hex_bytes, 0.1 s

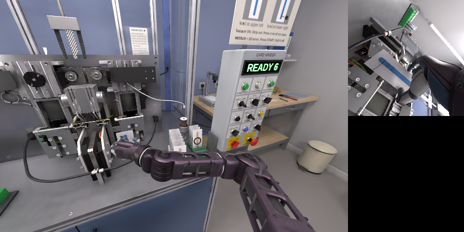R -182 285 377, -34 0 94, -94 0 -34, 31, tips 12 9 94, 13 69 94, 5 38 53, -9 35 47, -18 35 43. Base. Head -20 26. Camera 496, 0 44 90, 100 0 0

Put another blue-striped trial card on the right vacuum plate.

81B7C68CC8007E9807CC9800800800800800800800800800800800800800800800800800800800800
